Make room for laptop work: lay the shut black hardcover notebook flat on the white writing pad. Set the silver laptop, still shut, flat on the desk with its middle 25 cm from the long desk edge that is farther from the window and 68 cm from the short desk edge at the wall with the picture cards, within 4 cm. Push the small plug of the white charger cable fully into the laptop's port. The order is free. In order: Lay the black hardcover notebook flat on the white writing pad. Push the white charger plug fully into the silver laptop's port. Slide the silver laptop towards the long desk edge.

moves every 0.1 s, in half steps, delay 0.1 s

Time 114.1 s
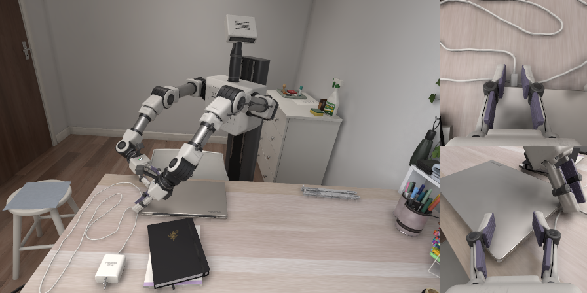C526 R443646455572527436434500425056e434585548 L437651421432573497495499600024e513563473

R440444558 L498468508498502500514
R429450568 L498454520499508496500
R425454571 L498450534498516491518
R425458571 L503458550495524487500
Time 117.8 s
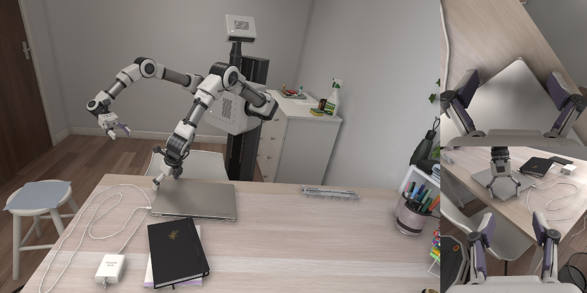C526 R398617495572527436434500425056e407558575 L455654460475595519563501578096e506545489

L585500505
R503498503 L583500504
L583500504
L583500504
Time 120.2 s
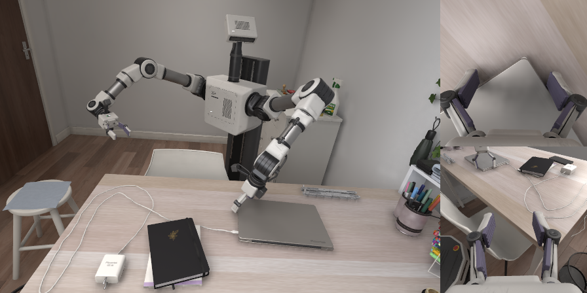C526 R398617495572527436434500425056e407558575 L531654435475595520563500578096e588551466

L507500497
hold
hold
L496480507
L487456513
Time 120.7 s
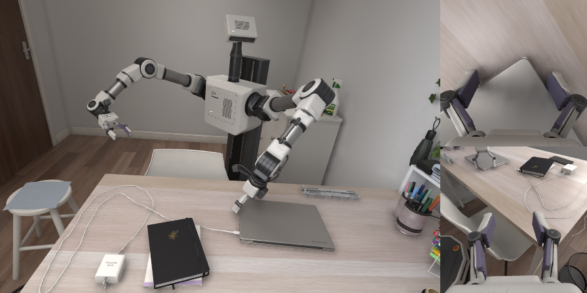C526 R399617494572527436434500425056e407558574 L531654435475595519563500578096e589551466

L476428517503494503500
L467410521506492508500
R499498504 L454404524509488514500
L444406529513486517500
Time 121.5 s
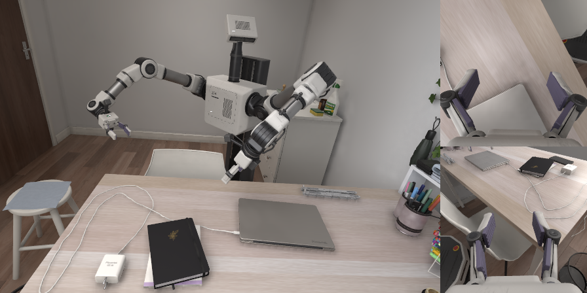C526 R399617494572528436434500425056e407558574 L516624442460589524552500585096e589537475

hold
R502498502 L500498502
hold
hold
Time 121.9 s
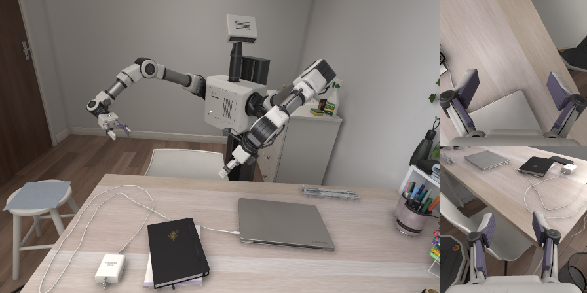C526 R399617494572528436434500425056e407558574 L514621443457587525550500586096e589535476

L501498504
hold
hold
hold
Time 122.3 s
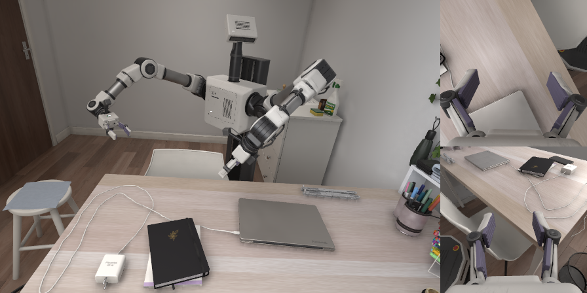C526 R399617494572528436434500425056e407558575 L514621443457587525550500586096e589535476

hold
hold
hold
hold
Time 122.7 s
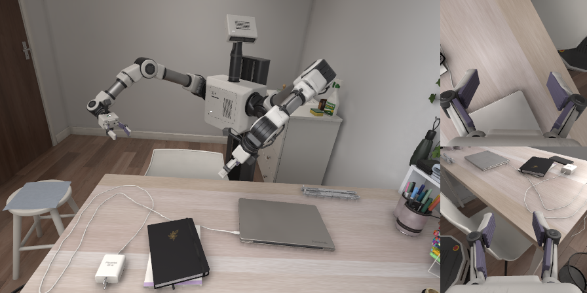C526 R399617494572528436434500425056e407558575 L514621443457587525550500586096e589535476

hold
hold
hold
hold
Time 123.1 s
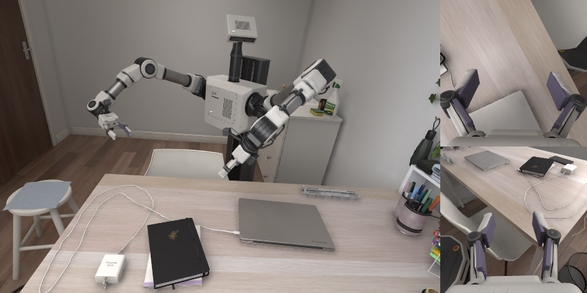C526 R399617494572528436434500425056e407558575 L514621443457587525550500586096e589535476

done
